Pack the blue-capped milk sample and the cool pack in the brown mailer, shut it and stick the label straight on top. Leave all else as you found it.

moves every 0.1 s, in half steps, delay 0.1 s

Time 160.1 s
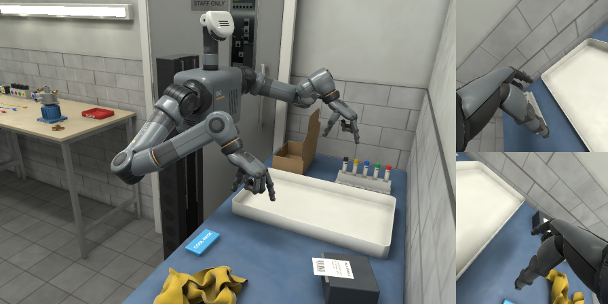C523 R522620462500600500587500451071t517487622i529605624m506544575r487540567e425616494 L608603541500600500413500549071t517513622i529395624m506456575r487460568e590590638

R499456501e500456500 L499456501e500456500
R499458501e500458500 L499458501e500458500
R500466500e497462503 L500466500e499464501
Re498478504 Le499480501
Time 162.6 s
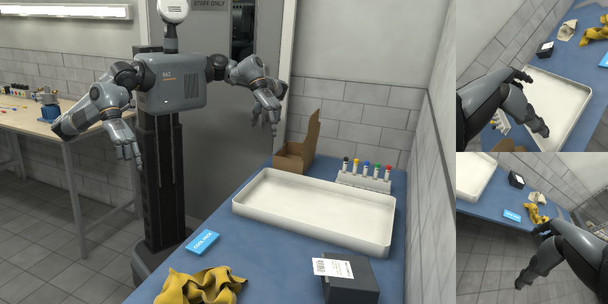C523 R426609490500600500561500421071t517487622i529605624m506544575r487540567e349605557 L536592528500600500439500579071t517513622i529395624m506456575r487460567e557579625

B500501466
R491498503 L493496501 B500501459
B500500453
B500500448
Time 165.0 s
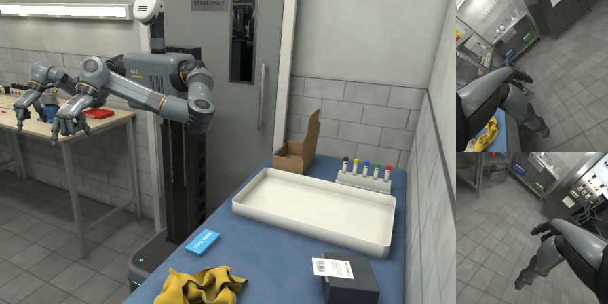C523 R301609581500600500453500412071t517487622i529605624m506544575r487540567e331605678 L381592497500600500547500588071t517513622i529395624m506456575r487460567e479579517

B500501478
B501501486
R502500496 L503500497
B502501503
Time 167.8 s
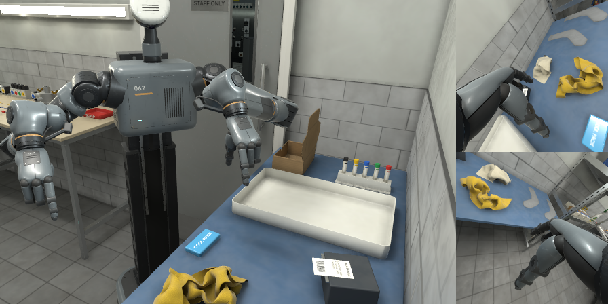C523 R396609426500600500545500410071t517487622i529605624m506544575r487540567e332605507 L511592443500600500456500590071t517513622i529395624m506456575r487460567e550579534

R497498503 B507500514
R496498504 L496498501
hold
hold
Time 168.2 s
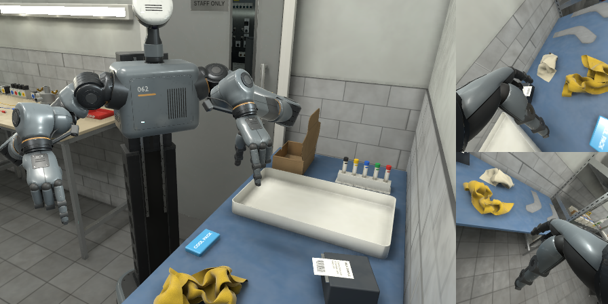C523 R403609422500600500548500412071t517487622i529605624m506544575r487540567e336605500 L517592443500600500452500588071t517513622i529395624m506456575r487460567e553579536

hold
hold
hold
hold
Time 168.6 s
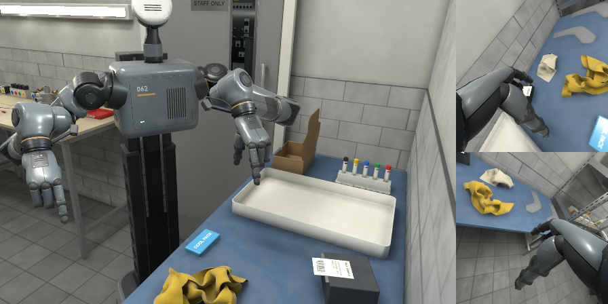C523 R403609422500600500548500412071t517487622i529605624m506544575r487540567e336605501 L517592444500600500452500588071t517513622i529395624m506456575r487460567e552579536

hold
hold
R500500500
R503500500t500503501i499492501 L501502501t500497501i499508502
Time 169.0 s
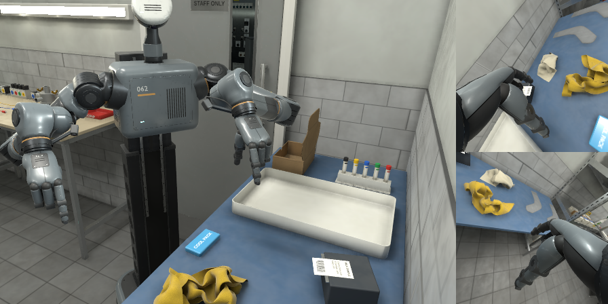C523 R403609422500600500548500413071t517487622i529605624m506544575r487540567e336605500 L517592444500600500452501587071t517513622i529395624m506456575r487460567e552579536

R513504505500498500500t500508502i499490502 L500506506497502500500t500492502i499514502
R522508509t500512502i499491501 L498512513493504498500t500488502i499516501
R532514513500496500500t500510501i499494500e516518496 L500518520492506497500t500490501i499511500
R539518518500494500500t500505500i500496500e576578499 L501524524489508497500t500489500i499510500
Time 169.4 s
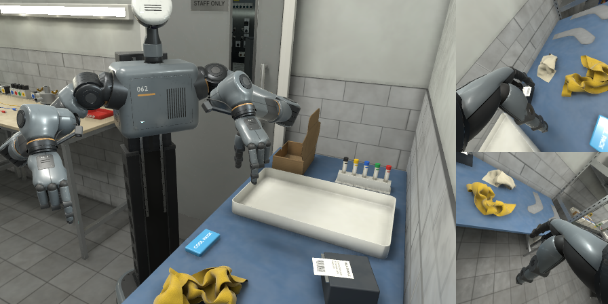C523 R406610423500600500550500413056t517496624i528595625m506544575r487540567e337605500 L517594446501600496453504588054t517504624i527410625m506456575r487460567e553580538

R549520519500494500500t500503500e637618504 L499528525487510498500t500490500i500504500
R573528527500490500500i500496500e653604512 L501540535482514495500t500490500i500504500
R591536535501488501500t500507501i499491501m500500497r500500498e606558515 L502552548476518492500t500491500i500504500
R597536540501486501500t500501500i500498500m500499500r500500499e551524510 L499558557475520494500t500496500i500507500m500500499r500500499
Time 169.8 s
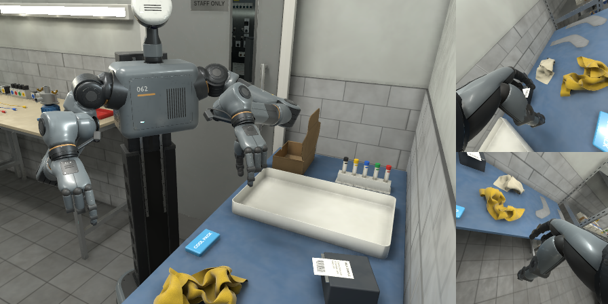C523 R419616428501600500555500417050t517501624i528590625m506544575r487540567e360624501 L517601452504599484462516591039t517492624i527417625m506456575r487460567e556585550

R594536540500486500500i500503500r500500501e523510503 L496556556475520494500t500502500i500501500m500501500
R593538539500486500500r500500501 L496556554473518492500t500499500i500501500
R593540536500488500500 L496558551473518492500t500494500i499508499m500500499
R595540536500488497500m500501500 L499560551472520494500t501482498i499519497m500500497r500500497
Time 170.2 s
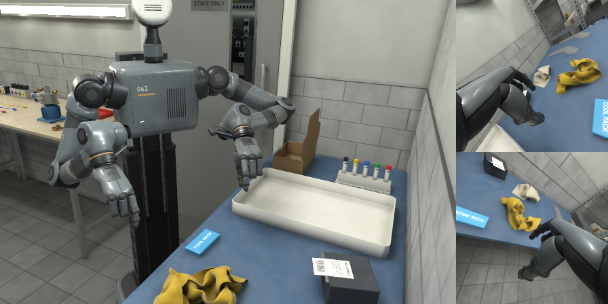C523 R440624437499600500563500423049t517502624i528591625m506543575r487540567e368628502 L516613463506593464477536590035t517490624i527420625m506457575r487460566e556589576

R597538537500486497500 L500558552473520495500t499499500i500498500m500499500r500500501
R595538539500486500500 L499552548477518494500m500500501r500500501
R595538539500486500500 L499546540480514494500t499508500i501488501m500500502
R594540537501486499500 L499532525486510497500t500504500
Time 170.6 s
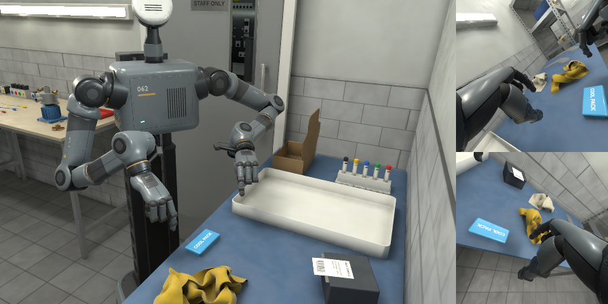C523 R461632445499600500571500429050t517502624i528591625m506544575r487540567e375630500 L515624473504585447492553584030t517485624i526422625m506456574r487460566e549592599

R591538535501488499500 L500520514493506498500
R584534533500488497500 L500510506
R574530528500490497500 L501504501
R552520520499494499500
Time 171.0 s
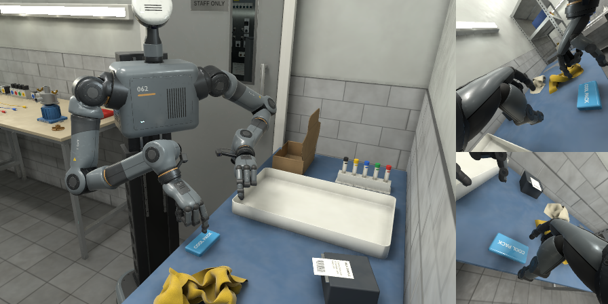C523 R480640453500600500577500436050t517502624i528591625m506544575r487540567e385631498 L515628476503582443496557582033t517488624i527420625m506456575r487460566e542596607

R529512511500496500500
R511506506
hold
hold
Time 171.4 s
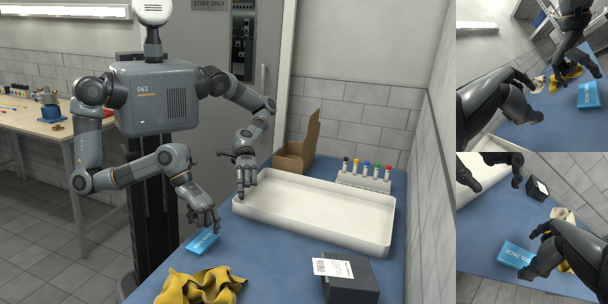C523 R486643455499600500578500438050t517502624i528591625m506544575r487540567e389631497 L515628476503582443496557582033t517488624i527420625m506456575r487460566e542596607

hold
R500514500
R500532500
R500542500
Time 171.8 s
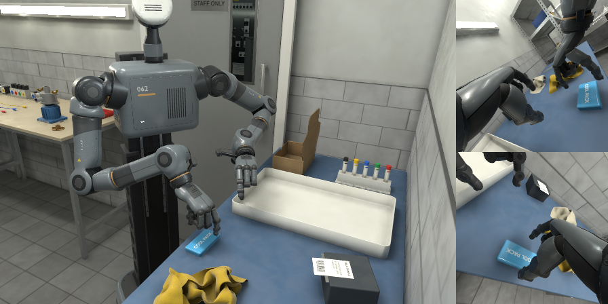C523 R486645455500600500578500438050t517502624i528591625m506544575r487540567e389631498 L515628476503582443496557582033t517488624i527420625m506456575r487460566e542596607

R500542500
R499536501
R499528501
R500518500
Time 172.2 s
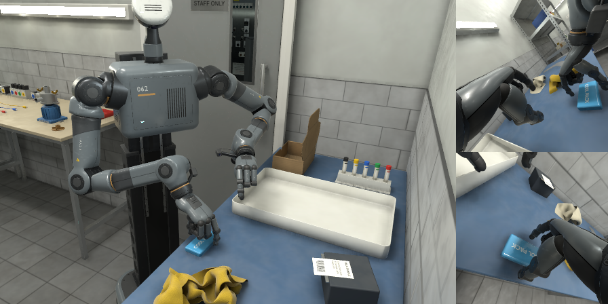C523 R486653455500600500578500438050t517502624i528591625m506544575r487540567e386631500 L515628476503582443496557582033t517488624i527420625m506456575r487460566e542596607

R500510500
R500504500
hold
hold
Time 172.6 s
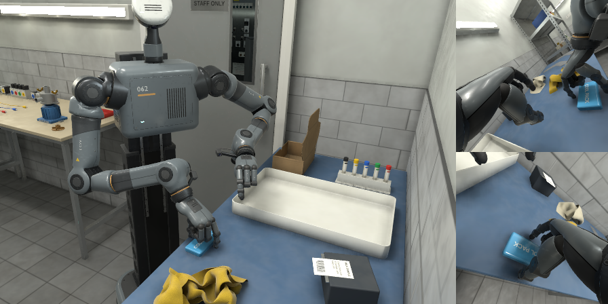C523 R486656455500600500578500438050t517502624i528591625m506544575r487540567e386631501 L515628476503582443496557582033t517488624i527420625m506456575r487460566e542596607

Rt500501500i500498500
Rt500503500i500496500
hold
Rt500503500i500496500
Rt500503500i500496500
Ri500496500
Rt500502500i500496500
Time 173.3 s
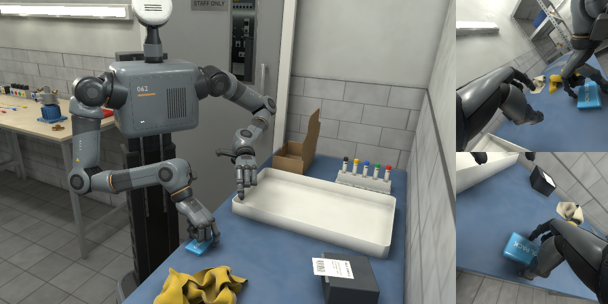C523 R486656455500600500578500438044t517505624i527586625m506544575r487540567e386631501 L515628476503582443496557582033t517488624i527420625m506456575r487460566e542596607

Rt500502500i500496500
Ri500496500
Rt500502500i500495500
Ri500495500
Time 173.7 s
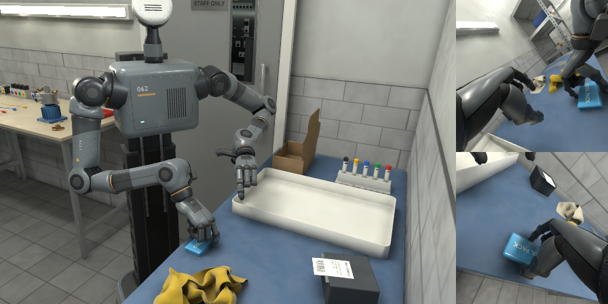C523 R486656455500600500578500438040t517507624i527582625m506544575r487540567e386631501 L515628476503582443496557582033t517488624i527420625m506456575r487460566e542596607

Rt500502500i500495500
Rt500502500i500498500
Ri500496500
Rt500509499i499490498m500500497r500500498
Rt501516499i499483497r500500497
